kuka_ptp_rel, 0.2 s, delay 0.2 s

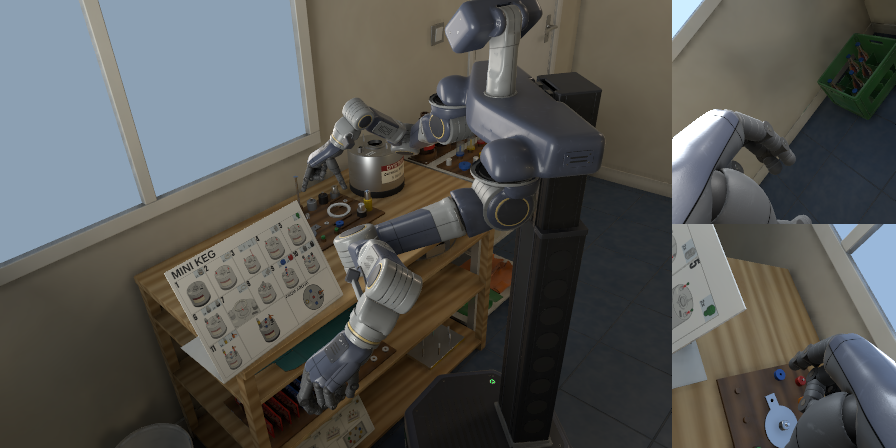R joints 66 63 -66 123 49 -97 40, 442 -261 261, 0 0 -100, 100 -8 0, 72, tips 15 -12 123, 15 105 124, 6 44 76, -10 40 70, -22 38 63. L joints 3 73 69 97 -38 -99 -64, 445 502 258, 0 0 -100, -95 -33 0, 45, tips 15 -17 124, 24 -76 126, 7 -77 125, -10 -40 66, -21 -39 60. Torso joints 602. Base. Camera 406 1125 979, 1 -85 -52, -100 4 -8

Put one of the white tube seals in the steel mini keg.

R: PTP_REL {A1 0.34, A2 -0.38, A3 -0.42, A4 -0.02, A5 -0.79, A6 -0.08, A7 0.47}
R: GRIP(63.2)
R: SET_thumb({thumb_x 0.2, thumb_y 6.7, thumb_z 1.9})
R: SET_index({index_x -0.4, index_y -13.3, index_z 1.5})
R: SET_ring({ring_x 0.0, ring_y -0.2, ring_z -1.2})
L: GRIP(44.4)
